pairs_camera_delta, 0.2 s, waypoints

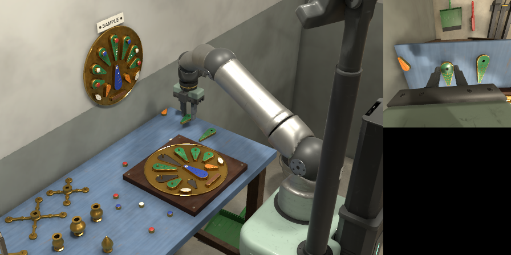R -11 -48 2026, 0 83 55, 82 31 -47, 33. Camera 1124, 0 -83 -55

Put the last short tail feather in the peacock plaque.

position x=-8 y=-2 z=-41 rotation rx=+0.0 ry=-10.5 rz=-7.0 grip=-32
